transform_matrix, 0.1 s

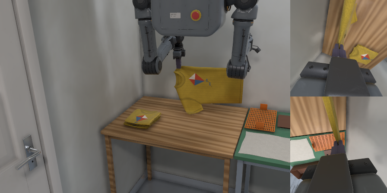R 463 -194 317, 20 2 -98, 97 12 20, 3. L 414 197 317, 20 3 -98, -97 -13 -21, 3. Base. Camera -1395 -422 841, 84 41 -36, 42 -91 -5
right matrix: -0.123 0.972 0.200 0.463 0.992 0.122 0.021 -0.194 -0.004 0.201 -0.980 0.317; gripper: 0.003
left matrix: 0.130 -0.970 0.203 0.414 -0.992 -0.127 0.027 0.197 0.000 -0.205 -0.979 0.317; gripper: 0.003
base: 0.000 0.000 0.000

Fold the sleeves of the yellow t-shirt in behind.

right matrix: -0.132 0.965 0.226 0.470 0.991 0.129 0.029 -0.194 -0.001 0.228 -0.974 0.341; gripper: 0.001
left matrix: 0.139 -0.965 0.221 0.417 -0.990 -0.134 0.036 0.196 -0.005 -0.224 -0.975 0.341; gripper: 0.002
